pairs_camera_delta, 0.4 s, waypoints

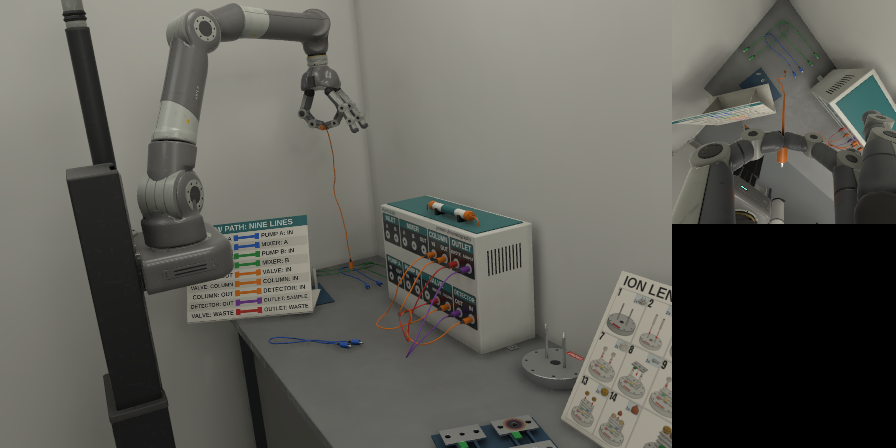R -31 -278 1798, 11 96 25, 92 -1 -39, 0, tips 0 -12 158, 30 107 170, 0 8 160, -30 101 173. Base. Camera 689, -11 -96 -25

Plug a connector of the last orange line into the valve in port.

position x=+32 y=-25 z=-64 rotation rx=-3.4 ry=-25.5 rz=-6.3 thumb thumb_x=+0 thumb_y=+7 thumb_z=-4 index index_x=+0 index_y=-9 index_z=+5 middle middle_x=+0 middle_y=-11 middle_z=-6 ring ring_x=+0 ring_y=-5 ring_z=+3 | base forward=+0 left=+0 turn_left=+0.0
